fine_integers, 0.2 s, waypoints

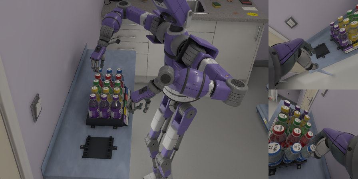R 390 -192 174, 1 1 -100, 81 58 2, 24, tips 15 27 124, 24 65 125, 6 65 125, -10 43 56. L 359 322 244, 0 0 -100, -94 34 0, 39, tips 15 -20 124, 24 -74 125, 6 -74 125, -10 -40 66. Base. Camera 791 1251 1082, -33 -75 -58, -92 38 3
39006,-19151,17422,14334,27877,285,2379,1501,2662,12400,2420,6535,12543,595,6547,12505,-992,4257,5574,35917,32150,24436,-18022,25732,-69,3924,1454,-1962,12430,2384,-7356,12544,621,-7417,12519,-982,-3996,6613,0,0,0

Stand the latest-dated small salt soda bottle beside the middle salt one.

39000,-19196,17361,14347,27875,262,2694,1498,2437,12414,2451,6748,12558,602,6742,12517,-988,4177,5619,35918,32146,24415,-18022,25736,-64,3988,1464,-1954,12432,2392,-7385,12545,617,-7376,12516,-985,-4021,6576,0,22,-2
